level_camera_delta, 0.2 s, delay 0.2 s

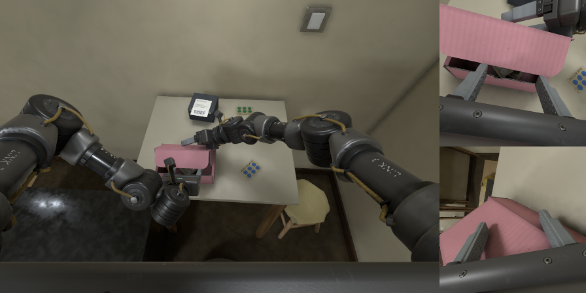R -107 696 481, -79 60 15, 59 68 44, 78. L -112 652 333, 4 64 77, 100 0 -5, 75. Base. Head 0 56. Camera 789, 0 83 56, 100 0 0

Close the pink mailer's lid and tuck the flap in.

R500505494506494499499 L500530523500500500501 B500500500 E500500
